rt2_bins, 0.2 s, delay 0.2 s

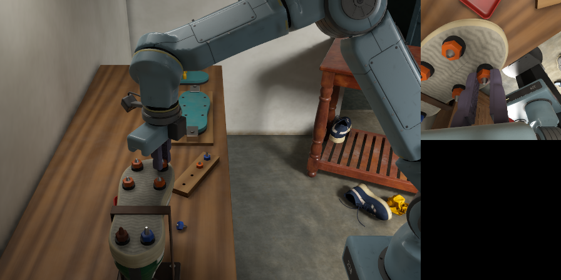R 577 -87 205, 0 0 -100, -48 -88 0, 16. Camera 491 570 681, 0 -83 -55, -100 0 1

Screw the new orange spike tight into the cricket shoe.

0 127 129 128 128 128 93 254
